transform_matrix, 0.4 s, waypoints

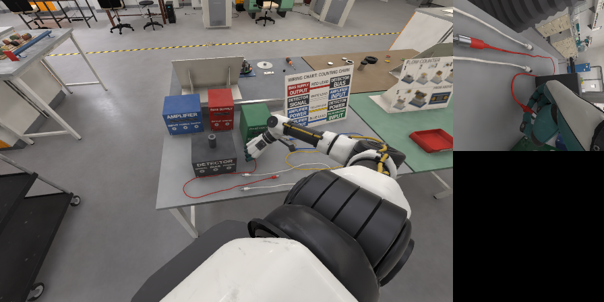R 358 -437 884, 49 -1 -87, -16 98 -10, 2, tips 19 34 106, 19 57 108, 6 45 63, -10 43 56, -22 42 51. Base. Head -38 52. Camera 50 -53 1536, 48 -38 -79, -62 -79 0
matrix: -0.858 -0.163 0.486 0.358 -0.192 0.981 -0.009 -0.437 -0.476 -0.101 -0.874 0.884; gripper: 0.002; thumb: 0.019 0.034 0.106; index: 0.019 0.057 0.108; middle: 0.006 0.045 0.063; ring: -0.010 0.043 0.056; little: -0.022 0.042 0.051
base: 0.000 0.000 0.000
head: -0.665 0.907

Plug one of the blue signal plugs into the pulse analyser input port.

matrix: -0.693 -0.305 0.653 0.353 -0.228 0.952 0.204 -0.429 -0.684 -0.007 -0.730 0.872; gripper: 0.000; thumb: 0.019 0.038 0.103; index: 0.020 0.051 0.105; middle: 0.007 0.045 0.063; ring: -0.010 0.043 0.055; little: -0.021 0.041 0.051
